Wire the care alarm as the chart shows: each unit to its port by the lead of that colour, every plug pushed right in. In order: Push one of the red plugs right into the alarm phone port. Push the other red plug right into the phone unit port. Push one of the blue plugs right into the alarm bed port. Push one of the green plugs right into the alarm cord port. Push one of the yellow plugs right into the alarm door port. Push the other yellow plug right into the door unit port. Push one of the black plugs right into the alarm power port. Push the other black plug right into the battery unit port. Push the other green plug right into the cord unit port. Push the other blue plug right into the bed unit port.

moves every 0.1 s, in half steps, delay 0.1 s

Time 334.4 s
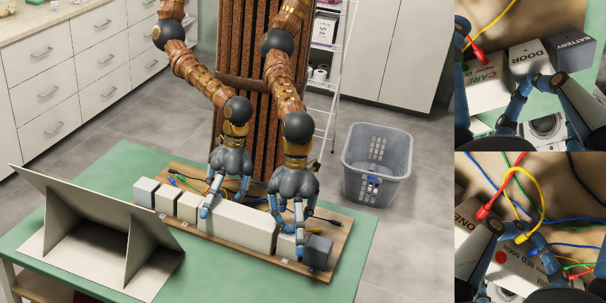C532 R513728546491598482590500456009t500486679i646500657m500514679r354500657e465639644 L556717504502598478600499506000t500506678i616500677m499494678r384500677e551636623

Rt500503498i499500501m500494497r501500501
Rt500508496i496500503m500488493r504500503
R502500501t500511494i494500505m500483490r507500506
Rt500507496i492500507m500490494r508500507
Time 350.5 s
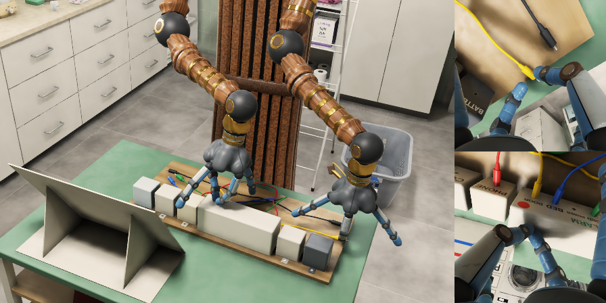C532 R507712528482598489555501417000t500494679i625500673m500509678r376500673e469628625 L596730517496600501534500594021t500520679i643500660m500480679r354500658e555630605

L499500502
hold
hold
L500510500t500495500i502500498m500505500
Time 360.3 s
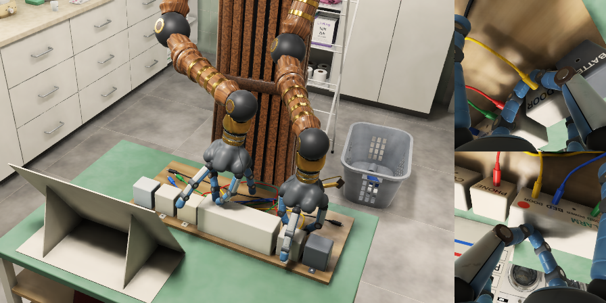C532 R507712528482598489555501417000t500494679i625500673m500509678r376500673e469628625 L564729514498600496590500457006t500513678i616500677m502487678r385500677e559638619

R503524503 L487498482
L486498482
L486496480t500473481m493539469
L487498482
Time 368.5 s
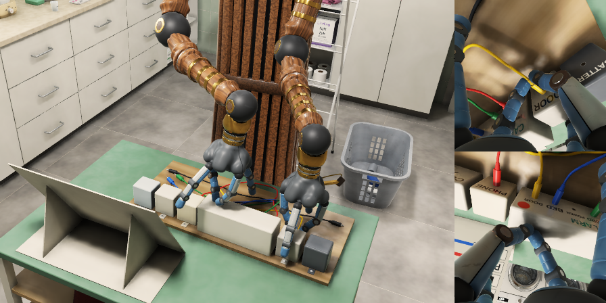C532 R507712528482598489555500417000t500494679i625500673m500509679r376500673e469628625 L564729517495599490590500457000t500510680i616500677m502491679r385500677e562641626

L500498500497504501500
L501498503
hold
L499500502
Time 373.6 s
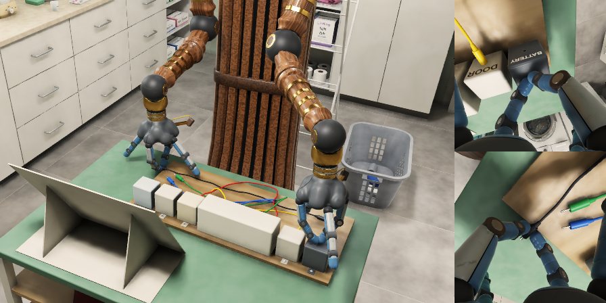C532 R460735599505600497456500410007t500486678i636500666m500513678r364500666e493649696 L573717495502598479600499506000t500508679i638500664m500493678r363500664e554632610

Ri498500501r503500502 Li492500505r508500505
Li492500505r508500505
Rr502500502 Li492500505r508500505
Rr503500502 Li492500505r508500505
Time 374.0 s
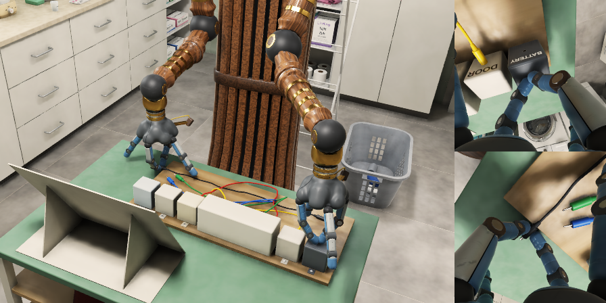C532 R460735599505600498456500410007t500486678i629500671m500513678r367500668e493649696 L573717495502598479600499506000t500508679i629500670m500494678r372500670e554632610

R501498498 Li491500505r509500505
R501498496r501500500 Li493500504
Rr501500500 Li495500502r505500502
Rr502500501 Li496500501r504500501
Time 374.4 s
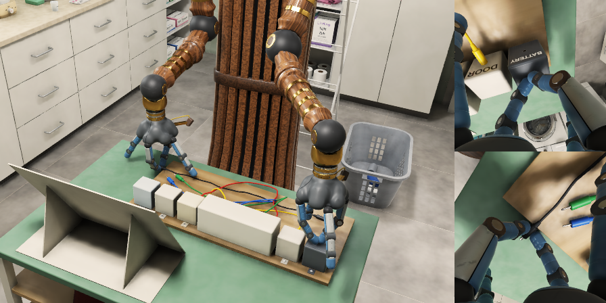C532 R460735598505600498456500410007t500486678i628500671m500513678r370500670e492649696 L573717495502598479600499506000t500508679i619500676m500494678r381500676e554632610

Rr504500502 Li497500501
hold
Rt500502499i503500498m500497498r501500501
R502498501499500502500t500499500i501500500m500499500r497500498
R502498501501500503500m500501500
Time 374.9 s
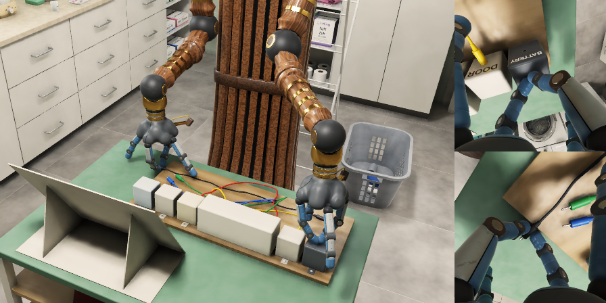C532 R460735598505600498456500410007t500486678i628500672m500513678r374500672e492649696 L573717495502598479600499506000t500508679i616500677m500494678r385500677e554632610

R501500498503500503500t500498500m500502500r498500499
R501502498502500505500t500498500i499500501m500503500
R502504501502500507500t500497500i501500500m500503500
R502506501502500505500t500497500i506500496m500505500r495500497
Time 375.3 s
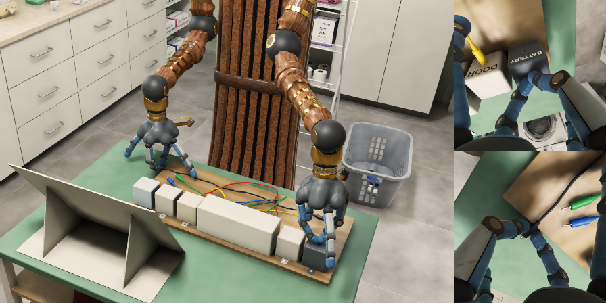C532 R459735598502600499456500410011t500484678i629500671m500515678r370500670e492649696 L573717495502598479600499506000t500508679i616500677m500494678r385500677e554632610

R503508499503500503500t500497500i510500493r490500492
R500506500i507500495r488500491
Ri506500495m500502501r490500492
Ri505500496r493500494
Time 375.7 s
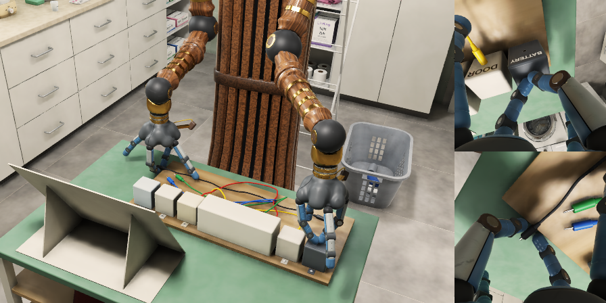C532 R460736598499600501456500410019t500480678i635500667m500519678r362500664e492649696 L573717495502598479600499506000t500508679i616500677m500494678r385500677e554632610

Ri505500496
Ri506500495r497500498
Rt500502500i508500493m500497500
Rt500504500m500495500
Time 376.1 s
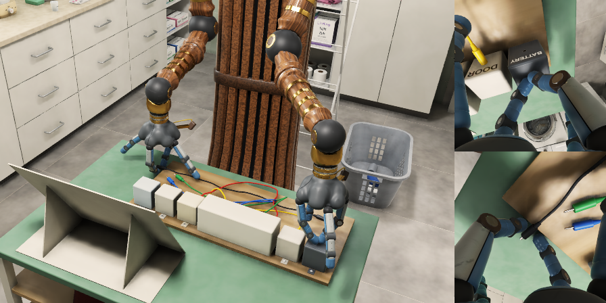C532 R460736599499600500456500410020t500480678i639500663m500520679r355500658e492649696 L573717495502598479600499506000t500508679i616500677m500494678r385500677e554632610

Rm500495500
Rt500504500i504500496m500494499
Rt500504500m500494499
Rt500500501m500497500
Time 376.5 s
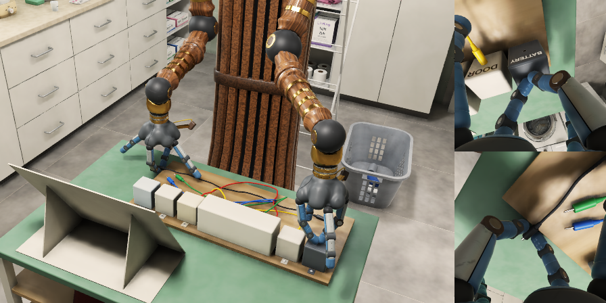C532 R460736599499600500456500410012t500484679i643500660m500515679r354500657e492649696 L573717495502598479600499506000t500508679i616500677m500494678r385500677e554632610

Rt500509494i502500498m500485491r503500503
Rt500520486i499500501m500471479r507500506
R503498499499500502500t500528480i495500504m500462469r507500506
R503484499501500503500t500527481i493500505m501465471r508500506
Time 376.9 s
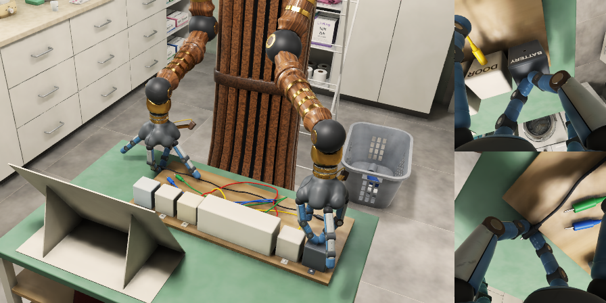C532 R460736599499600500456500410007t500485678i641500662m499512678r357500660e492649696 L573717495502598479600499506000t500508679i616500677m500494678r385500677e554632610

R502470501503500503500i492500506m501464472r508500506
R500458500502500505500i492500506m501465472r508500506
R503454499502500505500i492500505r508500505
R503470499i496500503r508500505
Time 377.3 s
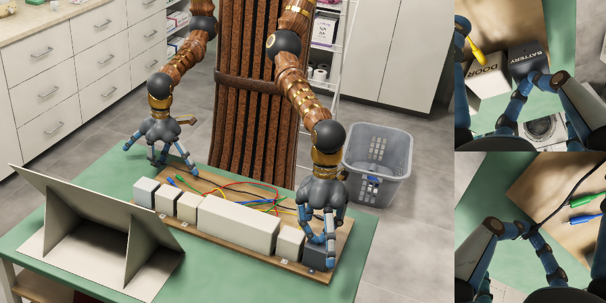C532 R460730598496600501456499410006t500486678i632500669m499511677r366500667e492649696 L573717495502598479600499506000t500508679i616500677m500494678r385500677e554632610

Rr508500505
Ri498500501r508500505
R500500500t500527481i500500499
Ri506500496r494500495
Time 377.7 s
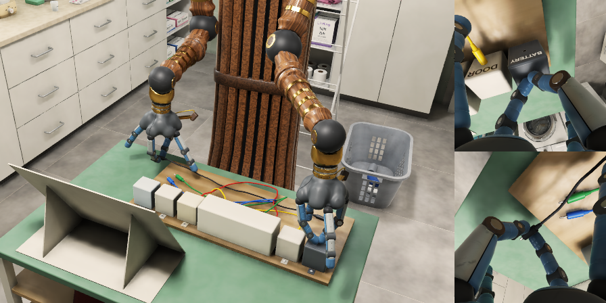C532 R460727598495600502456500410006t500486678i628500672m499511677r376500674e492649696 L573717495502598479600499506000t500508679i616500677m500494678r385500677e554632610

Ri506500496r494500496
Ri506500496r494500496
Ri506500496r494500495
Ri506500495r494500495
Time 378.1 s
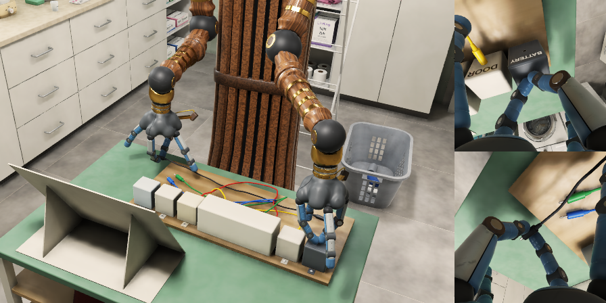C532 R460727598495600502456500410006t500486678i629500671m499511677r372500671e492649696 L573717495502598479600499506000t500508679i616500677m500494678r385500677e554632610

Ri506500495r494500495
Ri506500495r491500493
Ri505500495r492500494
hold
